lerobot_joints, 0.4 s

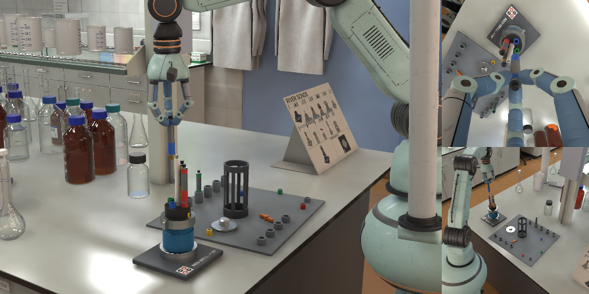R joints -36 29 71 -3 77 23, 464 323 1159, -2 -1 -100, 97 22 -2, 9, tips 0 -13 145, 11 6 146, -10 6 146. Torso joints 313. Base. Camera -303 1311 1446, 52 -81 -27, -84 -54 1
{"j1.pos": -35.6, "j2.pos": 28.9, "j3.pos": 71.0, "j4.pos": -3.0, "j5.pos": 77.4, "j6.pos": 23.4, "grip.pos": 6, "thumb_x.pos": 0.0, "thumb_y.pos": -13.1, "thumb_z.pos": 145.2, "index_x.pos": 11.4, "index_y.pos": 6.0, "index_z.pos": 145.6, "middle_x.pos": -9.9, "middle_y.pos": 5.8, "middle_z.pos": 145.7, "t1.pos": 313.4, "forward.pos": 0.0, "left.pos": 0.0, "turn_left.pos": 0.0}

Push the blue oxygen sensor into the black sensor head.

{"j1.pos": -35.2, "j2.pos": 31.6, "j3.pos": 79.5, "j4.pos": -3.0, "j5.pos": 66.0, "j6.pos": 23.4, "grip.pos": 6, "thumb_x.pos": 0.0, "thumb_y.pos": 5.4, "thumb_z.pos": 134.9, "index_x.pos": -13.4, "index_y.pos": -7.8, "index_z.pos": 127.8, "middle_x.pos": 13.7, "middle_y.pos": -8.3, "middle_z.pos": 127.9, "t1.pos": 313.4, "forward.pos": 0.0, "left.pos": -0.1, "turn_left.pos": 0.0}
